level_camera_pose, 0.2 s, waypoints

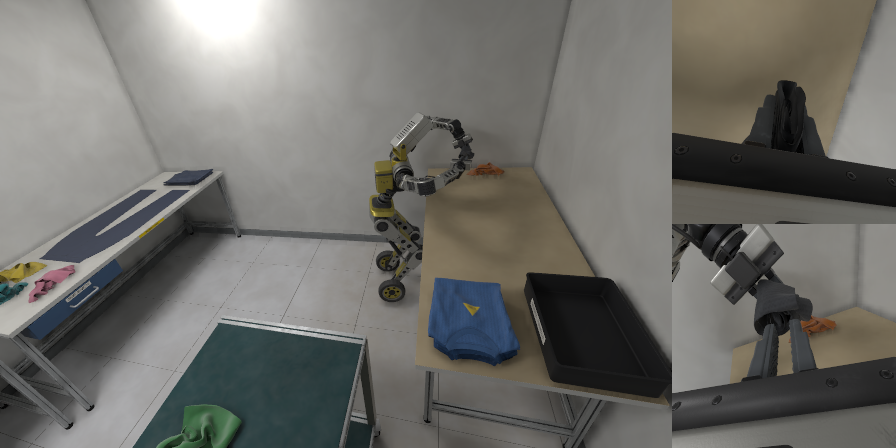R 688 794 1827, 50 0 86, 86 0 -50, 15. L 753 818 1936, 41 88 -24, 76 -48 -44, 19. Base. Camera 1913, -7 54 84, 99 13 0
R672698707550500586586500450015 L688705734541588476576452456019 B500500500

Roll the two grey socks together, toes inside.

L687709741536591479579458456017
